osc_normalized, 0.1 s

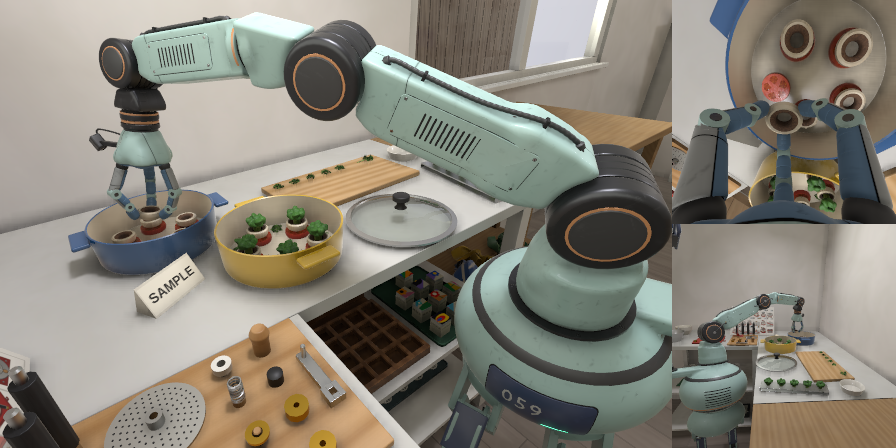R 185 -678 103, 16 -6 -98, -98 9 -17, 38, tips 0 -27 146, 23 13 146, -24 14 146. Base. Camera 481 -28 395, -71 -52 -48, -57 82 -4

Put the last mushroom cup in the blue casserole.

[0.039, -0.008, -0.005, 0.002, 0.000, -0.005, 0.66, 0.000, 0.000, 0.000, 0.000, 0.000, 0.000, 0.000, 0.000, 0.000, 0.000, 0.000, 0.000]
